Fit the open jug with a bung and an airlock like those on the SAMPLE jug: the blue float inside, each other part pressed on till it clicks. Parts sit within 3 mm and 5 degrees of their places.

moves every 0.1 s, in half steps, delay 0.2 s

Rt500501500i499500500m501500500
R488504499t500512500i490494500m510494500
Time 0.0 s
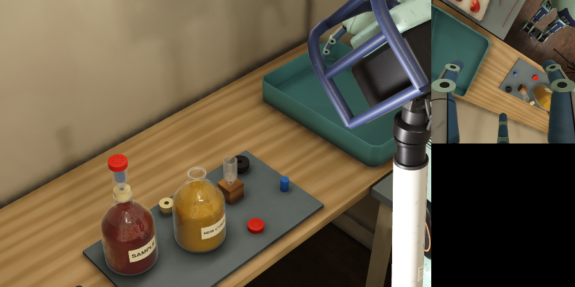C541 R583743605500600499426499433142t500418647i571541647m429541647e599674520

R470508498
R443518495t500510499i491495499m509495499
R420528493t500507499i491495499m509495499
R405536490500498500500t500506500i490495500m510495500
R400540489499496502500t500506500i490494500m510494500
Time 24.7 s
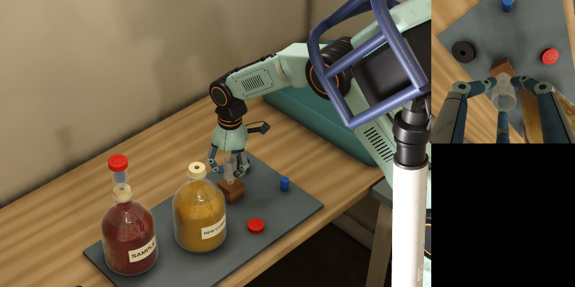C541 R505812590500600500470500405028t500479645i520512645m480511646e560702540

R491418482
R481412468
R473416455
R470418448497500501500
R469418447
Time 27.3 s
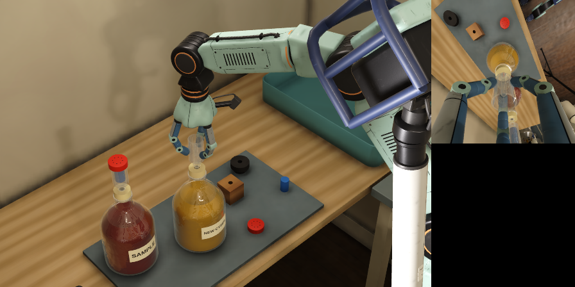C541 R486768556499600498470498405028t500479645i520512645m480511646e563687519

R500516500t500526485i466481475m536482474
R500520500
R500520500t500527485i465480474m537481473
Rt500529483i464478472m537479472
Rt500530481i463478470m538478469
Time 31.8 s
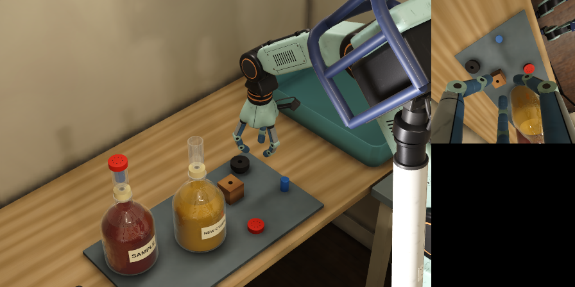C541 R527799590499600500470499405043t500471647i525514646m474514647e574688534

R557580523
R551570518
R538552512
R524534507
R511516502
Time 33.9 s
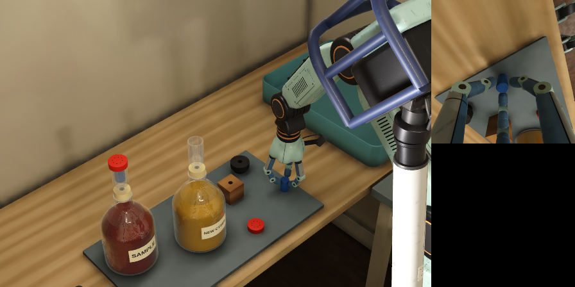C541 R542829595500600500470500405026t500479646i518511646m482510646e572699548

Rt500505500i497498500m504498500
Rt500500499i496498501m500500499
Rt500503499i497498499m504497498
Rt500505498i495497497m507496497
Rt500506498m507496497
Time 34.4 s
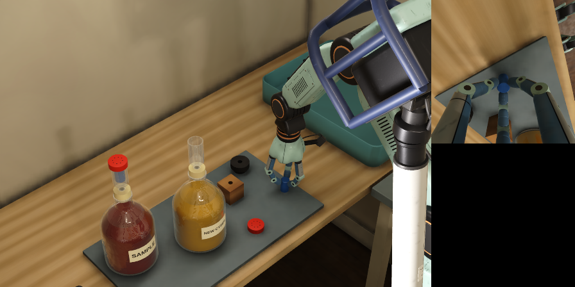C541 R542829595500600500470500405020t500482647i515509647m484510647e572699548

hold
Rm505496498
hold
R498498499
R493482495
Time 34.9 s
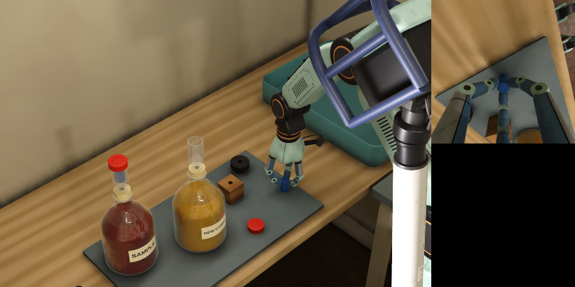C541 R542829595500600500470500405018t500483647i515509646m485509647e572699548

R487464491
R472444478
R454430468
R446422462
R446418462498500499500
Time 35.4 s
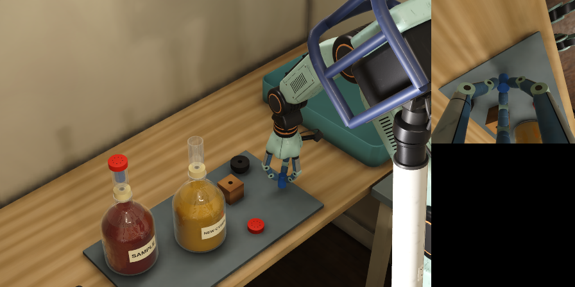C541 R537819592500600500470500405018t500483647i515509646m485509647e573693541

R448416462
R447414464
R447414464
R449416465499500497500
R451414466
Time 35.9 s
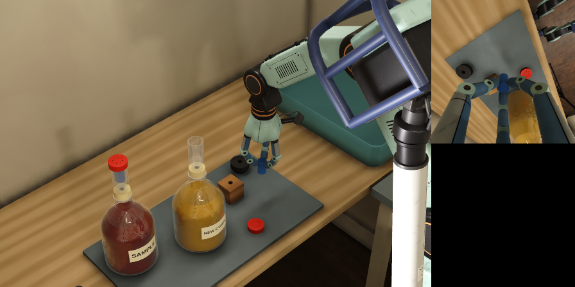C541 R523796582500600500469500405018t500483647i515509646m485509647e574685529

R452414467
R452414467
R451412466
R451412466
R451414466
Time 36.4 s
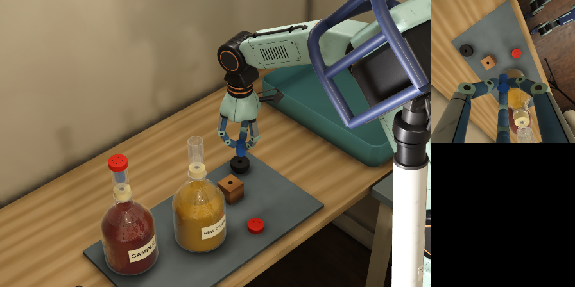C541 R509772572502600501469501405018t500483647i515509646m485509647e574681521

R446416465
R445424464
R442442460499498497500
R442460460
R453486470500500500500
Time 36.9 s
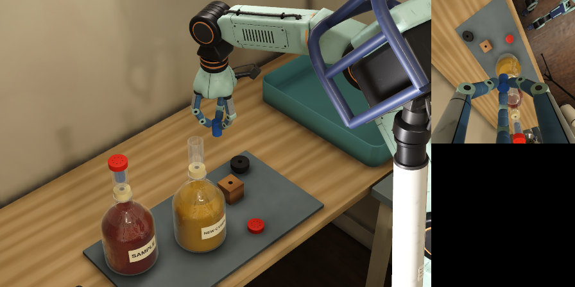C541 R495749562502600501470502405018t500483647i515509646m485509647e568683518

R466502479
R484504489
Rt500504498i495498497m505495497
hold
hold
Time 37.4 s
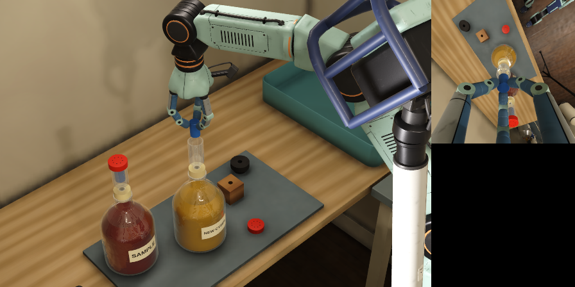C541 R486747556503600501470502405018t500483647i515509646m485509647e563686518

R502512501498500503500
R504522501499500504500
R503526502499500504500
R502524501501500503500
R500524500
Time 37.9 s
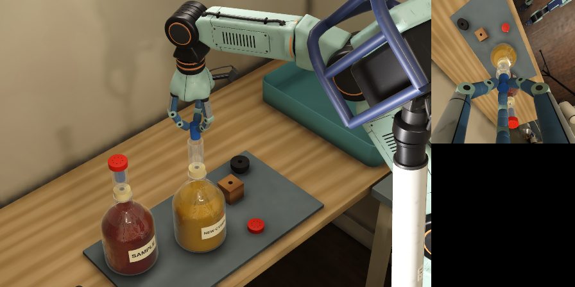C541 R486750556500600501470501405018t500483647i515509645m485508647e565685518

R498524499
R498522499
R500518500
R500510500
hold
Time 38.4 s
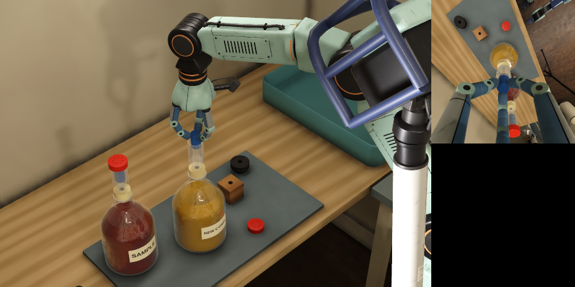C541 R486756556500600501470501405018t500483647i515509645m485508647e565685518

hold
Ri496498499m505497497
Rt500504499i497499499m504498498
Rt500501500i499499500m501499500
Rt500499500i501500500m499500500
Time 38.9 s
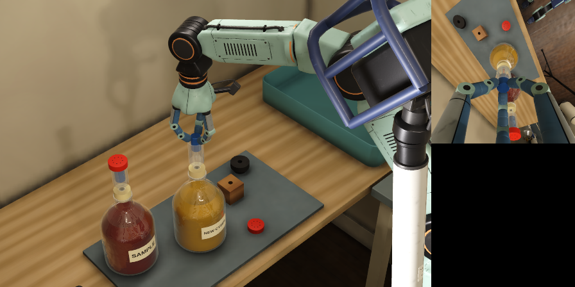C541 R486757556500600501470501405019t500483647i515509646m485509646e564685518

Rt500497500i503501500m497501500
Rt500495500i504503500m496502500
Rt500490500i509505500m491505500
Ri506504501m493504500
hold
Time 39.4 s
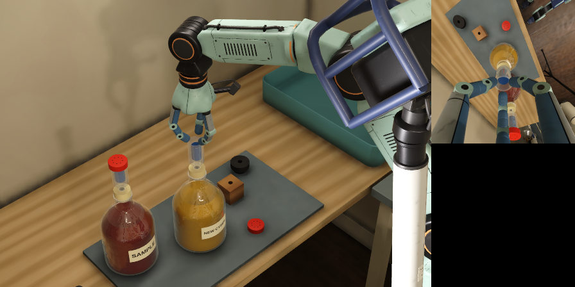C541 R486757556500600501470501405026t500479647i519511646m481510647e565685518

Rt500499500
hold
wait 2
R503488495500498500500t500489500i510506500m491506500
R512478486500494500500m490506500
R532488468500488500500m492505500
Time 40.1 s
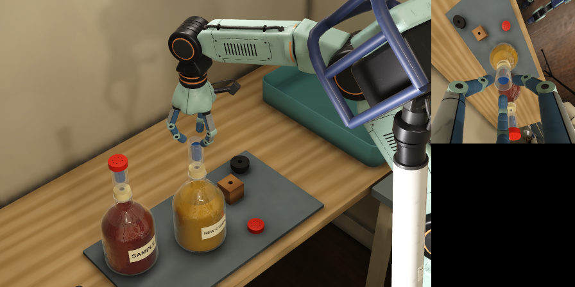C541 R486756556500600501470501404043t500470647i525515647m474515647e565685518

R553510454500482500500
R566536461500478500500
R569560475498476499500
R563576493498476499500
R558584508500476500500
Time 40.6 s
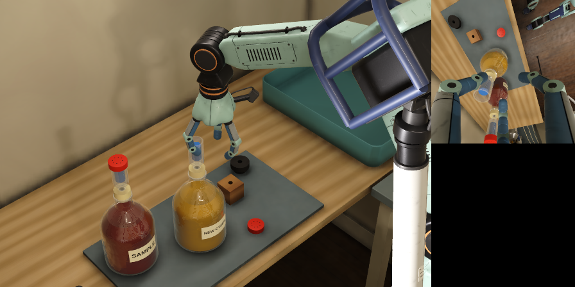C541 R500762547499600501487500401062t500461647i534520647m466519647e577677512

R551586518500474500500
R545588523501474498500
R537590528501476498500
R534594528501476498500
R529594528500482500500
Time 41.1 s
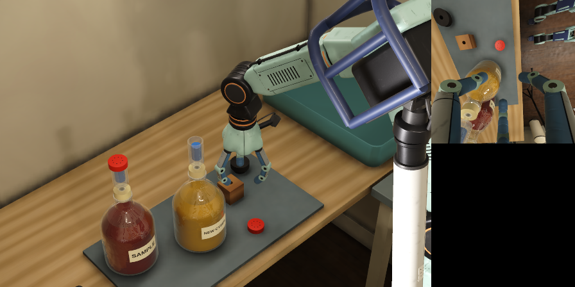C541 R514786552500600500511500401062t500461647i534520647m466519647e578677515

R527596528500488500500
R521598526
R516596523
R512590518
R506578512502500501500
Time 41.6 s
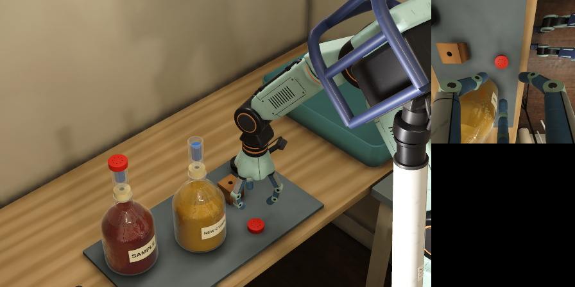C541 R520813559500600499521499402062t500461647i534520647m466519647e569686525

R504556505
R503538502
R502518501
hold
hold
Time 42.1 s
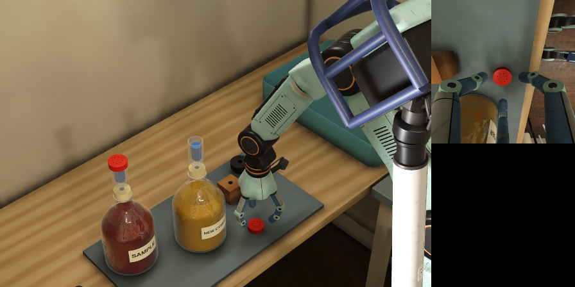C541 R521827561500600500521500402062t500461647i534520647m466519647e563693531

R500512500m501500500
R500524500t500501500i499499500
R499530502t500508498i492495498m509495498
R499532502t500505500i496497500m504497500
R502526501t500512497i486492496m514492496
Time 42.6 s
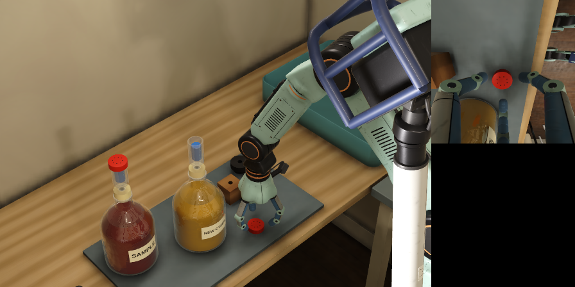C541 R521830561500600500521500402061t500462647i533519647m467519647e561694532

R500518500t500501500i498499500m502499500
R500508500t500498501i502501501m498501501
Rt500494502i506504502m494504502
Rt500497501m496502501
Rt500505500i496498500m504498500
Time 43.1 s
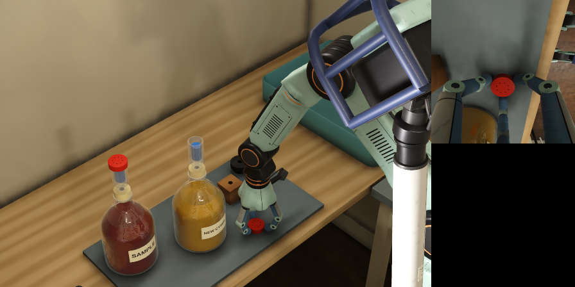C541 R521835561500600500521500402047t500468646i527515646m473515646e559698534

Ri496497500m504497500
Rt500506500i496497500m504497500
Rt500505500i496497500m504497500
Rt500508498i491495497m509495497
Rt500521490i474485486m526485486
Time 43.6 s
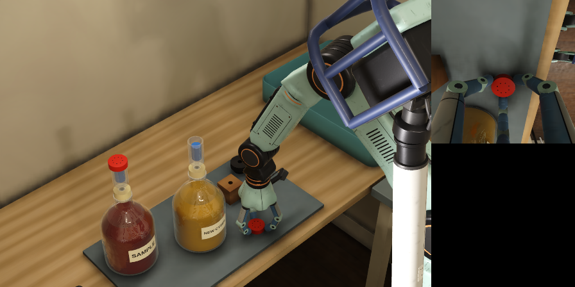C541 R521835561500600500521500402039t500473647i524514647m476514647e559698534

Rt500532481i462478472m538478472
Rt500527485i467481478m532481478
Rt500524488i470482481m530482481
Rt500522489i471482482m529483482
hold
R500498500
R498480499i470482481
R498458499m530482481
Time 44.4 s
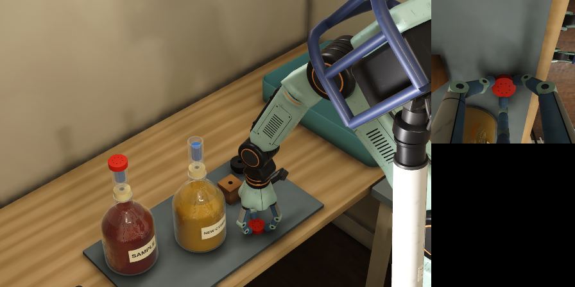C541 R521835561500600500521500402035t500476645i523514646m478513646e559698534

R495432494
R491410492
R486400488
R482398487498500499500
R479396488
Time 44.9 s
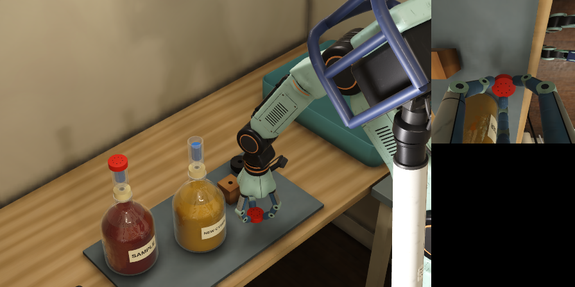C541 R520818559499600500521500402035t500475645i523514646m478513646e567687526

R476396489
R474398489498498499500
R472398488
R468402490497500498500
R464402492
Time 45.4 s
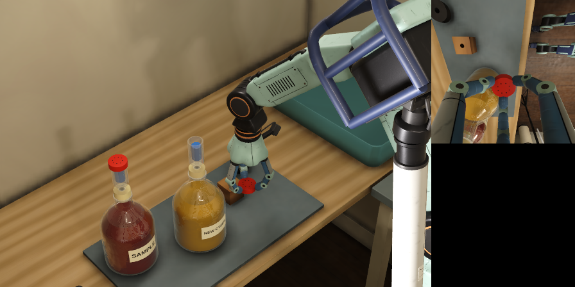C541 R514789556500600500522500402035t500475645i523514646m478513646e576679517

R460404494
R454404493
R446410497498500499500
R438416501
R437434507
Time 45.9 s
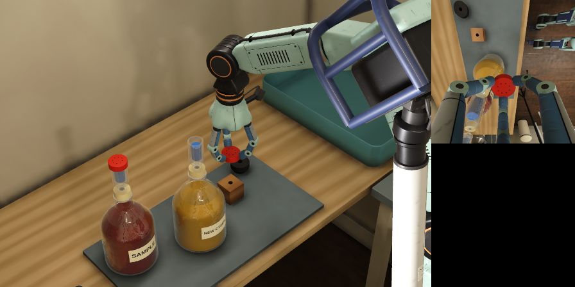C541 R503762554501600499522499402035t500475645i523514646m478513646e576678514

R434452511
R446476511
R462494510
R480500508
R493500503500500500500
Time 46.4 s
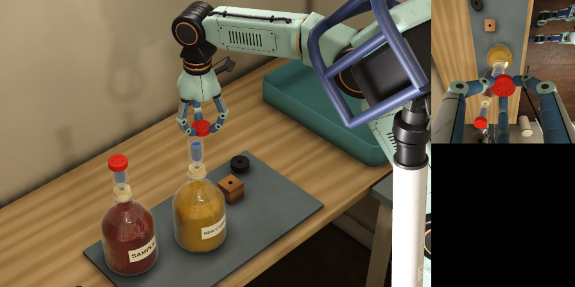C541 R487748556501600498522498402035t500475645i523514646m478513646e564686518

hold
hold
R500512500
R500522500
R500526500
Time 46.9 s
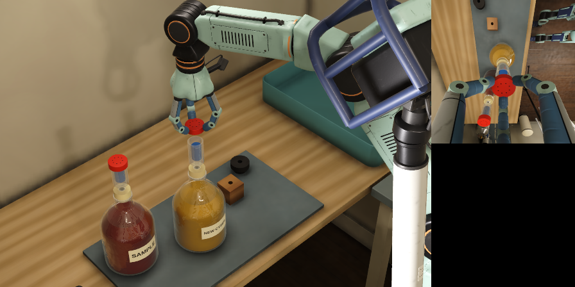C541 R486749556502600498522498402035t500475645i523514646m478513646e563687519

R500526500
R499524502
R500524500
R500520500
R500516500
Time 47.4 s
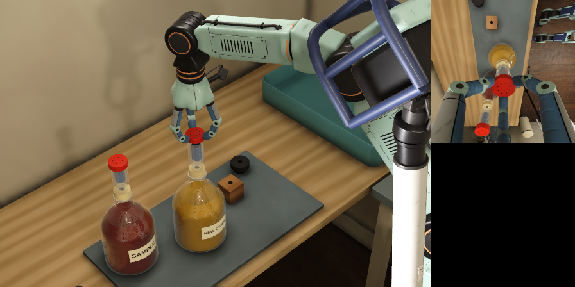C541 R486756556502600498522498402035t500475645i523514646m478513646e563687519

R500514500
R500516500
R500516500
R500518500i469482480m530482480
R500518500t500523489m531482480
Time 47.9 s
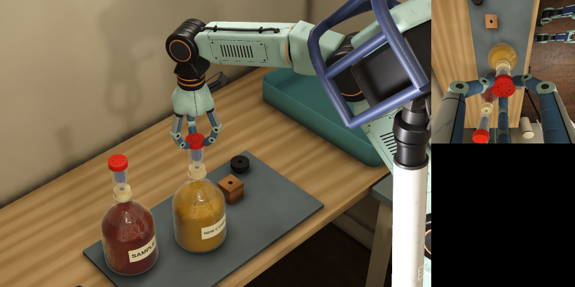C541 R486759556501600498522498402035t500475645i523513646m478513646e563687519

Rt500525488i467481478m533481478
Rt500528485i466481477m533480477
Ri466480477m534480477
R499514502
R500506500
R500496500
R500496500
hold
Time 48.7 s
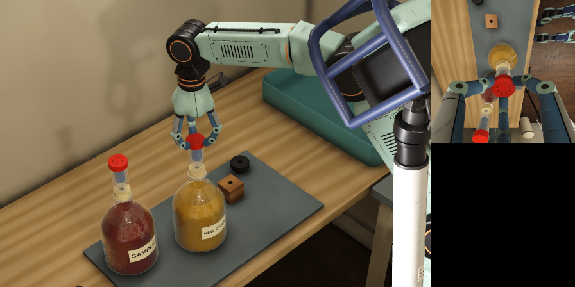C541 R486760556501600498522498402035t500475645i523513645m478514645e563687519

hold
R500500500t500515494i481489491m519489491
R500502500t500501500i499500500m501500500
Rt500498500i502501500m498501500
Rt500496500i503502500m497502500
Rt500494500i504503500m495502500
R500502500t500493500i505503500m494502500
hold
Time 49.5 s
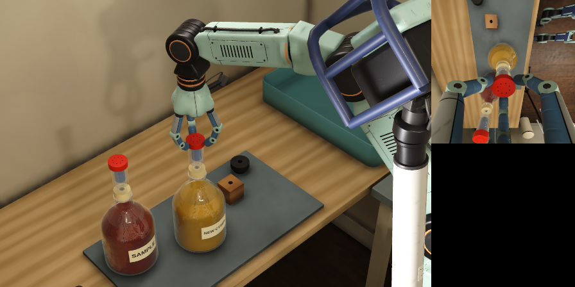C541 R486760556502600498522498402044t500471646i526515646m475516646e563687519

Rt500498500i502501500m498501500
Rt500499501
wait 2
R500484500t500487500i511506500m488506500
R504466498t500484500i514508500m486508500
R524452487
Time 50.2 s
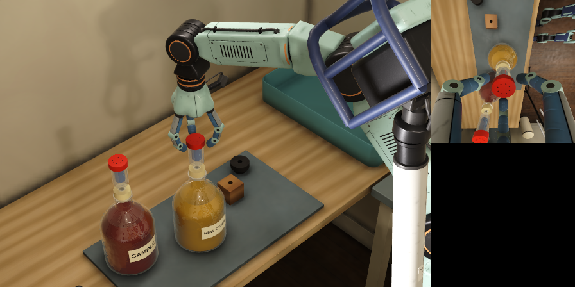C541 R486759556502600498522498402053t500465647i530518646m470517646e563687519

R543446476m494504500
R560448469
R567454463
R565462465
R555470470
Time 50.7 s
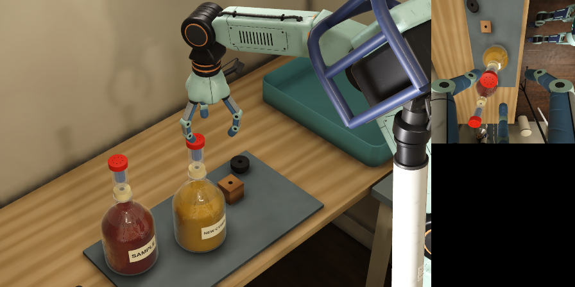C541 R498745550501600498522498402084t500450647i543525646m457525646e576678513

R539480478
R526486487
R513494495
R504498498
hold
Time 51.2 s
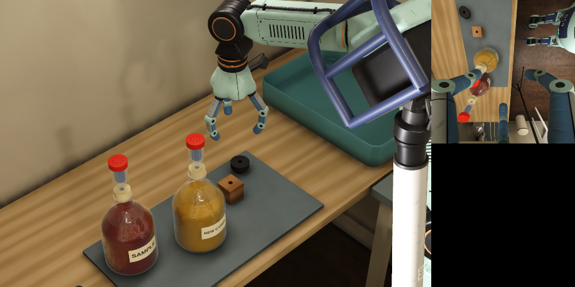C541 R508740544501600498522498402084t500450647i543525646m457525646e586673508

hold
hold
hold
hold
hold
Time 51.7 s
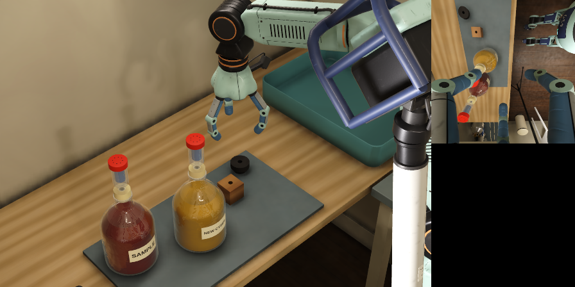C541 R508740544502600498522498402084t500450647i543525646m457525646e585673508

hold
hold
hold
hold
hold
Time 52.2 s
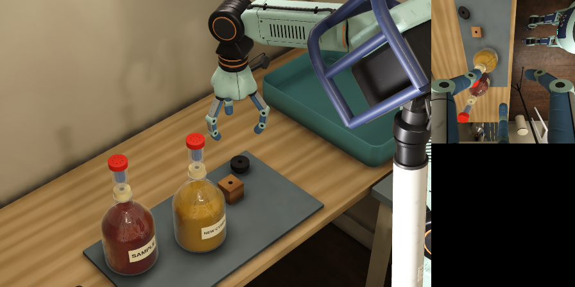C541 R508740544502600498522498402084t500450647i543525646m457525646e585673508

done
